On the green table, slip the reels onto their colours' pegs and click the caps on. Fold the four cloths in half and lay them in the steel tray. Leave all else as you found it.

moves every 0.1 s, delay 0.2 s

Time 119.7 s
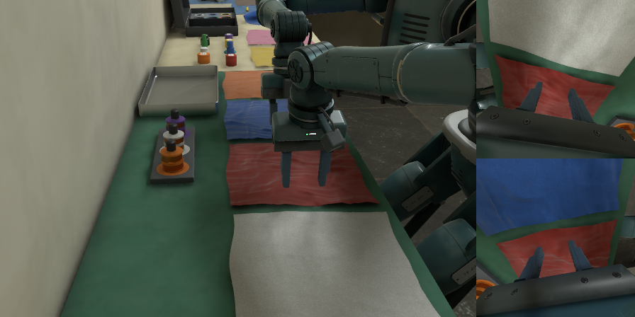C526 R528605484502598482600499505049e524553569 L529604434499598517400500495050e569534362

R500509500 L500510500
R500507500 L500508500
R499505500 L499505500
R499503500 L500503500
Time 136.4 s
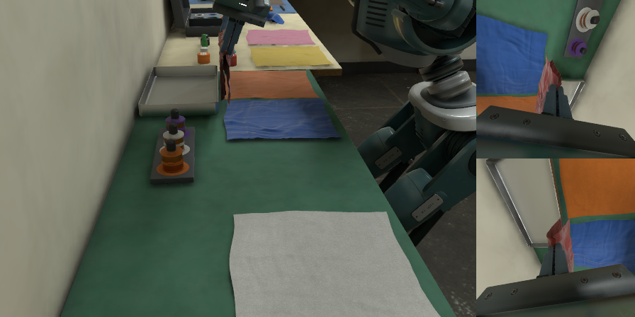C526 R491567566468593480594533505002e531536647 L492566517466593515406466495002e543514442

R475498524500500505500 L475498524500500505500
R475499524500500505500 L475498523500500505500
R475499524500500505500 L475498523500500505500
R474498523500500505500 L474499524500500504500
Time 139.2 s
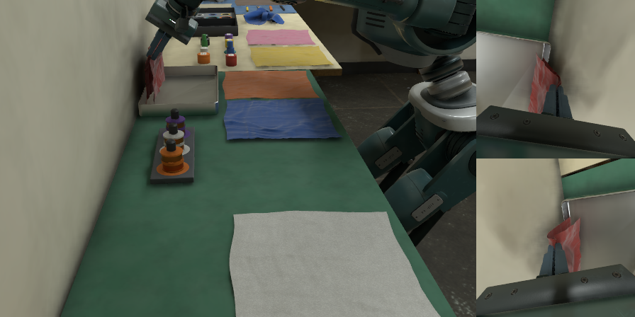C526 R446577596445581479582557505002e535545652 L448576547443581514418443496002e525524480

hold
hold
R500501500
R501503500 L501502500
R503505500 L502505500
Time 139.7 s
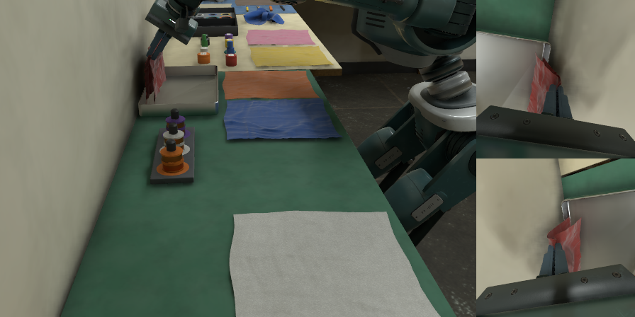C526 R446577596445581479582557505002e535545652 L448576547443581514418443496002e525524480

R505507501 L505507500
R507508501 L508508500
R510508500 L510508500
R512508501 L512508501
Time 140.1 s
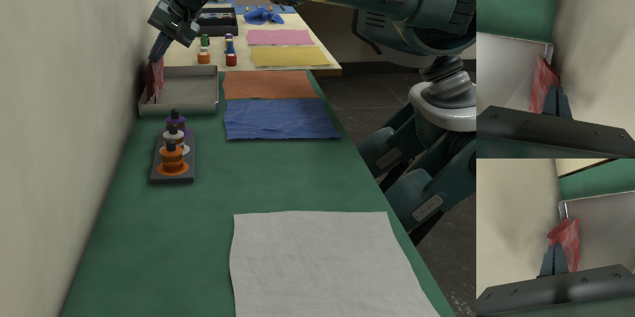C526 R448580597445581479582557505002e537546654 L450579547443581514418443496002e525525479

R514509501e509501509 L514509501
R516511501500500499500e509500509 L516510501500500499500
R517512500500500498500 L517511500
R518512501 L518512501500500499500
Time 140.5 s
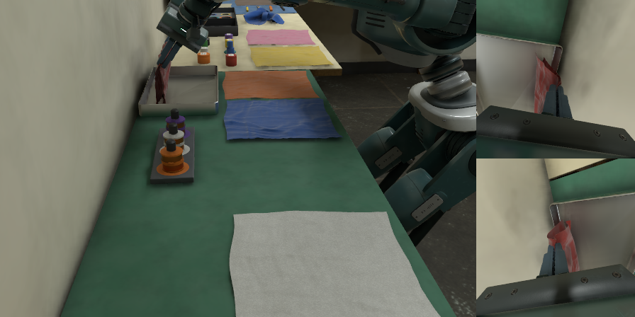C526 R453584597445581479582557505002e540547657 L456583548443581514418443496002e525525477

R517512501500500499500 L518512501500500499500
R517513501500500499500 L517513501500500498500
R515513500500500498500 L515513500
R513512501 L513512500500500499500
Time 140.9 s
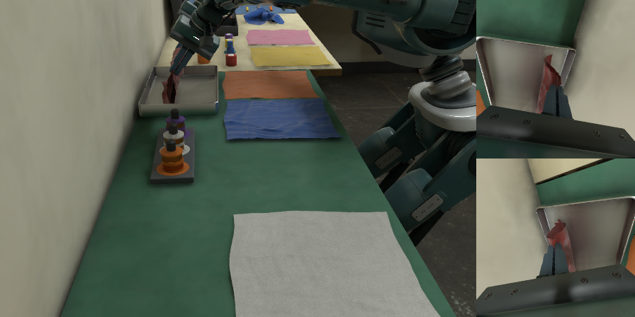C526 R462590597447582479583555505002e544549661 L464588548445582514417445495002e525525474

R508507500 L508507500
R503503500
hold
hold
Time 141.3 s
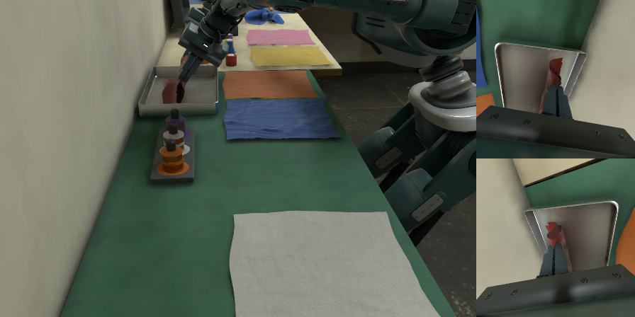C526 R464592597448583479584554504002e546549662 L466591548445583514416445495002e525526474

L500500501
hold
hold
hold
hold
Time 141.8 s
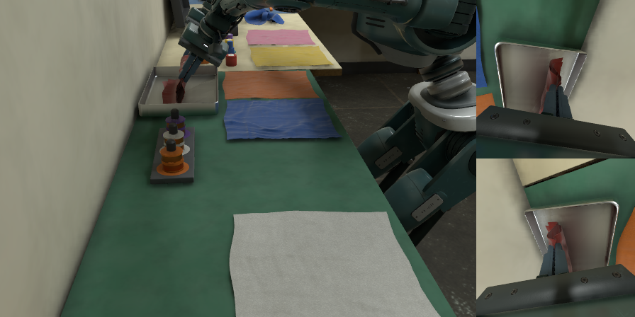C526 R464592597448583480584554504002e546549662 L466591548445583514416446495002e525526474

hold
R505505500500500499500 L505505500
R511511501 L511511500500500499500
R514515501500500499500 L514515500e500502499
R513515500500500499500 L513515500500500499500
R512516500500500498500 L512515501500500498500
R512515501500500498500 L512516501500500497500
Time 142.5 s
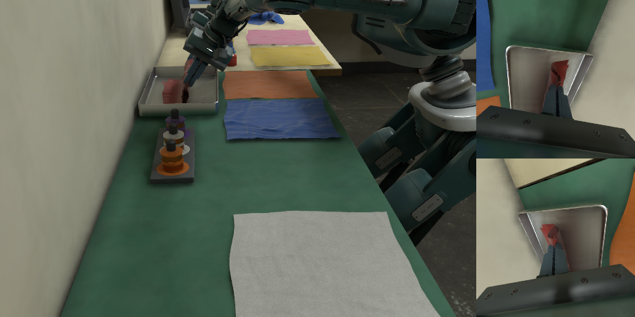C526 R469598598449584480585553504002e548551664 L471596549446583515416446495002e525527473

R511515501500500498500 L511515501
R510514501 L510513500500500499500
R508511500500500499500 L508511500500500498500
R506509500500500499500 L506509500
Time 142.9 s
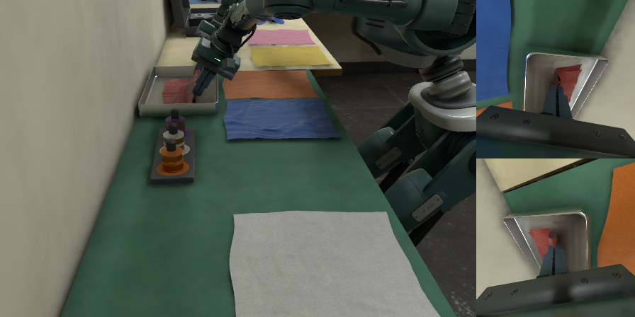C526 R473603598451585480586551504002e551553665 L475602549449584515414449495002e524530473

R502505500500500499500
hold
hold
hold
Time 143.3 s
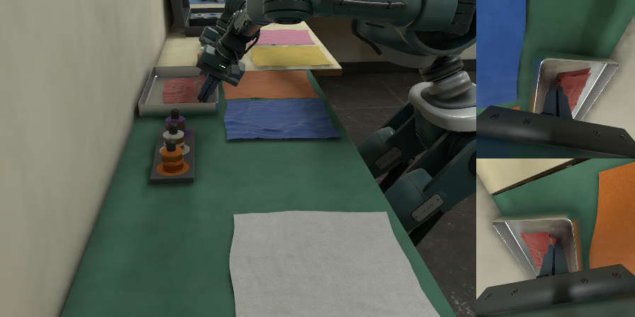C526 R475606598452585480587550504002e551553665 L477605549450585515413450495002e524531473

R502501500500500497500 L501501500500500497500
R503502500500500494500 L503503500500500494500
R503502500501500494500 L503503500501500494500
R502502500501500495500 L503502500501500495500
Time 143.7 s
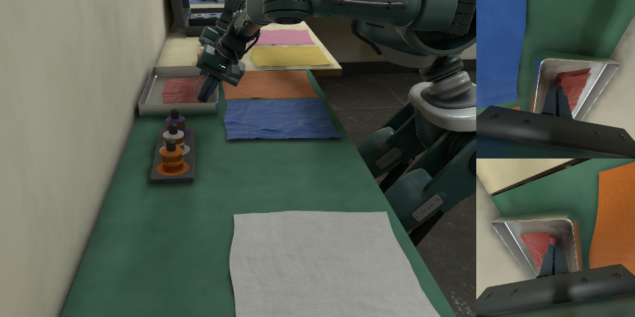C526 R476606598455587480588547504002e551553665 L478605549452587515412452495002e524532473

R502501500 L502501500500500497500
hold
hold
hold
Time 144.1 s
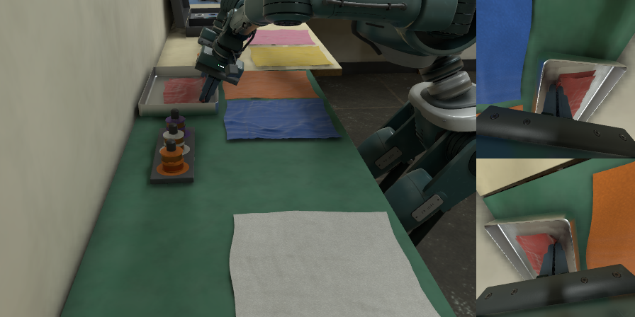C526 R476607598460589480591542505002e550553664 L479606549458589515409458495002e524532473

R497499500 L497499500
R495498500500500500510 L495498500500500500510
R495498499500500500508 L495498500500500500507
R496498500500500500512 L496498500500500500514
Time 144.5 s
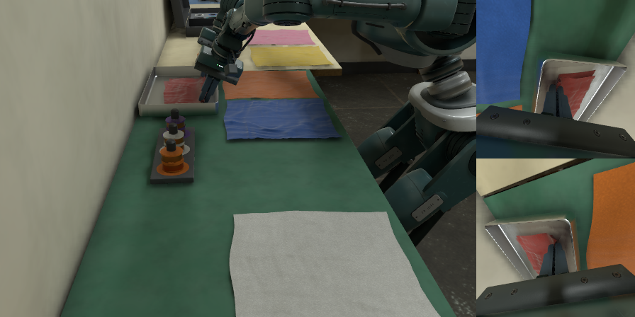C526 R475607598460589480591542505006e549553664 L478605549458589515409458495004e524532474

hold
L499499500
hold
hold
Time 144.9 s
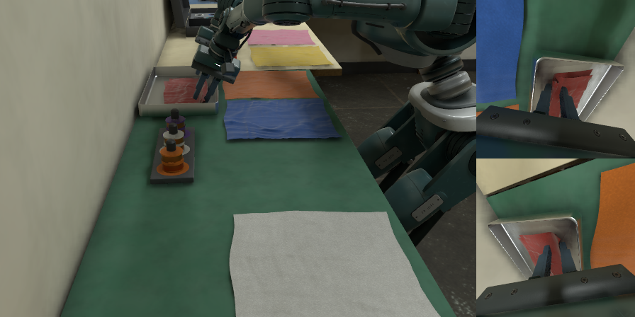C526 R474606598460589480591542505018e548553663 L477605549458589515409458495018e524532474

R501498500 L501497500
R502495500 L502494500
R502490500 L502491500
R503488500 L503489500
R504485500 L504485500
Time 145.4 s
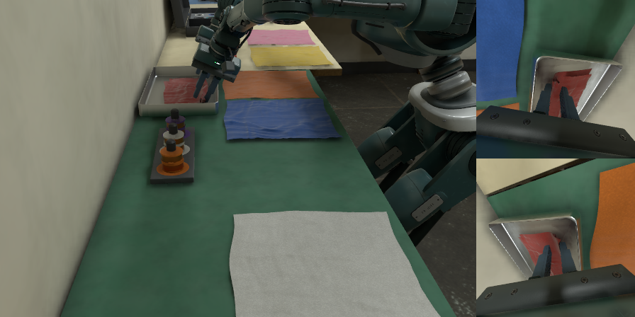C526 R475604598460589480591542505018e549552664 L477603549458589515409458495018e524531473

R505484500e502491503 L504483500
R505482500 L505483500
R505484500 L504484500
R503490500 L503490500e502490499
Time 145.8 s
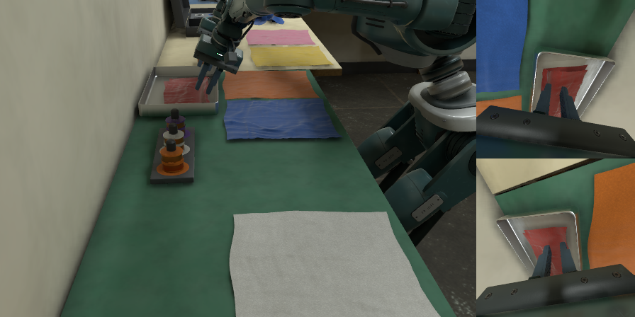C526 R477598598460589480591542505018e549549665 L479597549458589515409458495018e525527472

R501497500
L500500500
hold
L500500500
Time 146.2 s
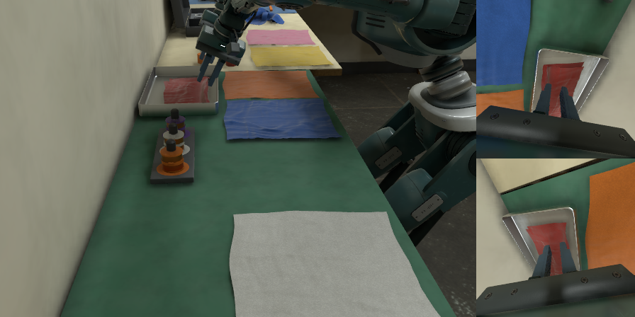C526 R478595598460589481591542505018e550548665 L480594549458589515409458495018e526525472

R502500498500500499500 L502500499
R504500496500500498503 L504500496500500499503
R508499492500500498500 L508499492500500497500
R512498489500500497500 L511499489500500496500
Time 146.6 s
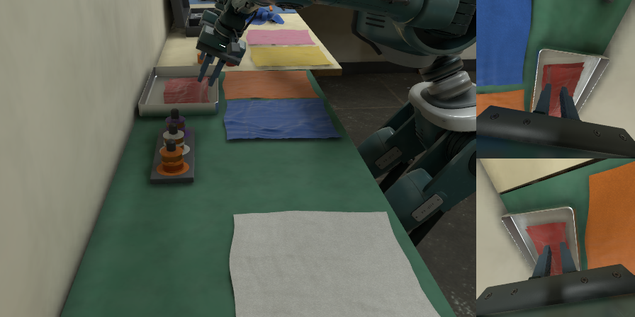C526 R478595597461590480591541505021e549548665 L481594548458590515409458495021e526525471

R516498484500500495500 L516498484500500495500
R520498480500500494505 L520498480500500494505
R525498475500500492500 L525498476501500492500
R528498472501500491504 L528498473501500491504
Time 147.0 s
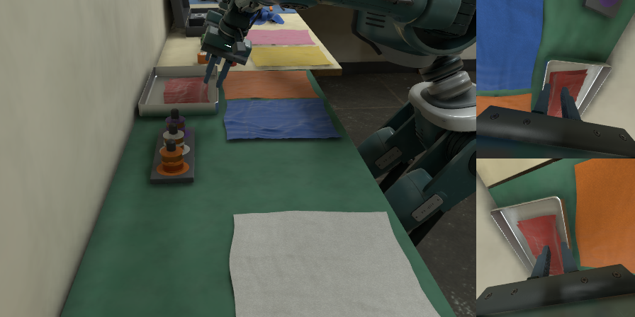C526 R485594591467592480594535505026e547548663 L487593542464592515407465495026e528524464

R531498469501500490500 L531497469500500490500
R534498467500500490500 L533497468500500490500
R534500467500499490500 L534500467500500490500
R532504468500499491500 L532504468500500491500
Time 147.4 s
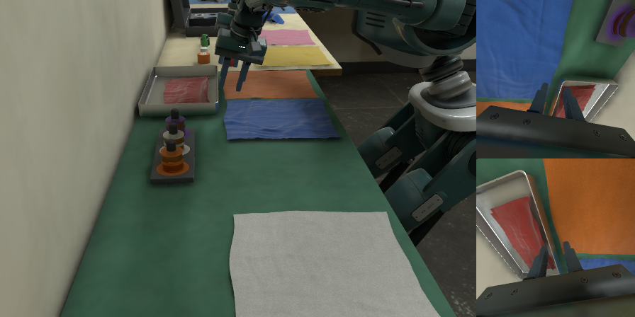C526 R498593579479596481597522505030e540548657 L500592530477596516403477495030e534523451

R529508469500500492500 L529508469500500492500e519504472
R526510471500500493500 L526510472500500492500e518504476
R524510474500500494500e486503481 L523510474500500493500
R522509477501500494500 L521509476500500494500
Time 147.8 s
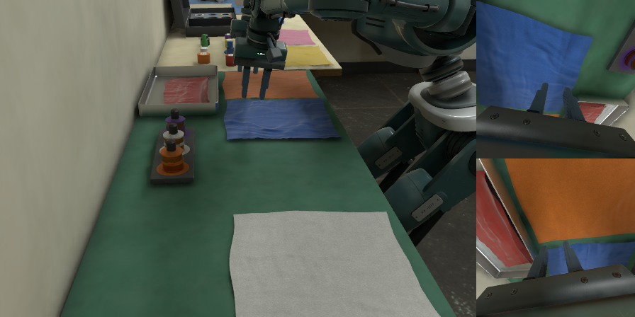C526 R510596566491598482599511505030e533550649 L512594517488598517401489495030e542525438

R519507479500500495500 L518508479500500495500
R517507481500500496500 L516507481500500496500
R515507484500500496500 L514506484500500496500
R512505487500500497500 L512505486500500497500
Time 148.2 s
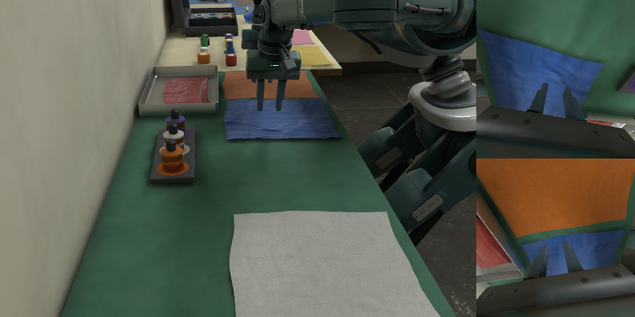C526 R519599557498598482600503505030e529552641 L520598508495598517400496495030e549528430

R510504490500500497500 L510504489500500497500
R508503492 L508503492
R505502494500500499500 L505502495500500499500
R503501496 L503502496500500499500
